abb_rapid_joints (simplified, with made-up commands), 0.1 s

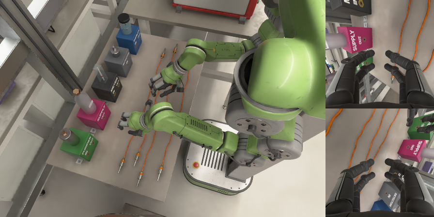R joints -34 -34 28 120 154 89 153, 392 13 109, 52 35 -78, 64 44 63, 24, tips 18 -20 147, 18 20 146, -18 19 146, -18 -20 147. L joints 0 -36 32 117 154 88 154, 458 199 110, 63 0 -78, -78 0 -63, 24, tips 18 20 147, 18 -20 147, -18 -20 147, -18 20 147. Torso joints 779. Base. Camera 181 453 962, 18 -39 -90, -95 -30 -6
T_ROB_R: MoveAbsJ [-33.9,-33.9,27.6,120.0,154.1,88.7,153.4], v10, fine, tool0;
T_ROB_R: g_MoveTo 23.7;
T_ROB_R: Set_thumb [18.4,-19.8,146.7];
T_ROB_R: Set_index [18.4,19.9,146.5];
T_ROB_R: Set_middle [-18.4,19.4,146.3];
T_ROB_R: Set_ring [-18.4,-19.8,146.5];
T_ROB_L: MoveAbsJ [0.1,-36.2,32.2,117.1,154.0,88.1,154.2], v10, fine, tool0;
T_ROB_L: g_MoveTo 23.6;
T_ROB_L: Set_thumb [18.4,19.9,146.6];
T_ROB_L: Set_index [18.4,-19.7,146.8];
T_ROB_L: Set_middle [-18.4,-19.7,146.8];
T_ROB_L: Set_ring [-18.4,19.7,146.7];
Set_torso [779.0];
Set_base [0.0,0.0,0.0];

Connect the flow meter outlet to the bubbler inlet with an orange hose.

T_ROB_R: MoveAbsJ [-31.7,-33.8,28.9,119.7,153.2,92.7,152.0], v100, fine, tool0;
T_ROB_R: g_MoveTo 23.9;
T_ROB_R: Set_thumb [18.4,-20.2,146.0];
T_ROB_R: Set_index [18.4,20.3,146.2];
T_ROB_R: Set_middle [-18.4,19.8,146.4];
T_ROB_R: Set_ring [-18.4,-19.7,146.4];
T_ROB_L: MoveAbsJ [1.7,-35.5,33.4,116.2,153.8,91.3,151.4], v80, fine, tool0;
T_ROB_L: Set_thumb [18.4,20.2,147.3];
T_ROB_L: Set_index [18.4,-19.5,147.0];
T_ROB_L: Set_middle [-18.4,-19.5,147.0];
T_ROB_L: Set_ring [-18.4,20.5,147.0];
Set_base [-0.1,-0.1,0.0];
